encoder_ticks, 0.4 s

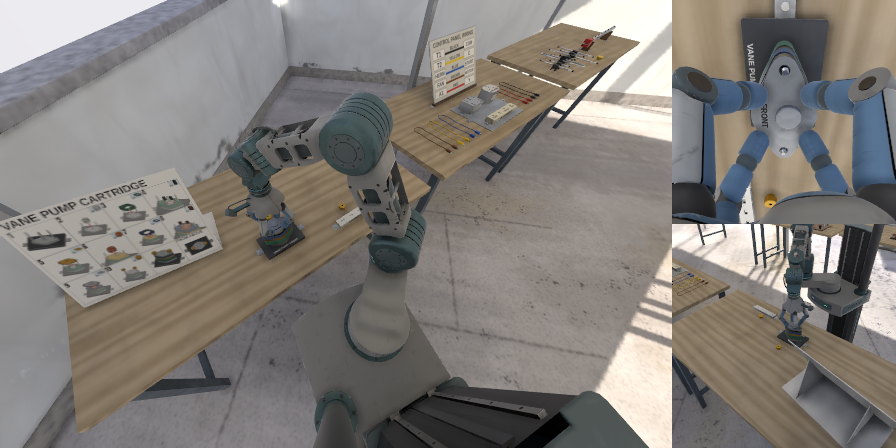R joints 40 -82 19 105 0 55 73, 468 147 109, 0 1 -100, 86 -51 0, 47, tips 0 -32 155, 32 0 155, 0 33 155, -34 0 155. Torso joints 577. Base. Camera 5 133 717, 51 -23 -83, -41 -91 0
2503,1116,2269,3246,2045,2673,2878,47,0,-32,155,32,0,155,0,33,155,-34,0,155,577,0,0,2048

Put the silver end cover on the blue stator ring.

2504,1116,2279,3252,2045,2656,2878,32,0,-14,147,0,0,138,0,1,139,-3,0,139,577,0,0,2048
